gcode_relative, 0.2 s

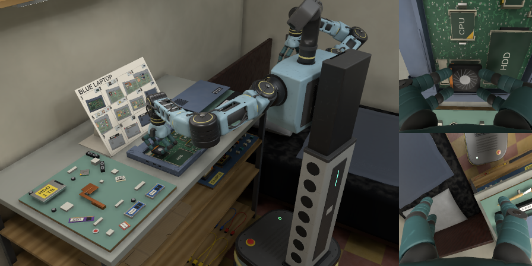R 300 -291 1043, 0 0 -100, 20 98 0, 112, tips 19 -66 131, 19 66 131, -19 66 131, -19 -66 131. L 370 467 854, 0 0 -100, -96 -27 0, 39, tips 19 27 112, 19 -28 113, -19 -28 113, -19 27 112. Base. Camera -671 1227 1740, 62 -58 -53, -69 -73 0

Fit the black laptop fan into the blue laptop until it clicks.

T2 G91 G1 X-0.1 Y0.6 Z-4.4 A0.0 B-0.2 C0.0 S23.8
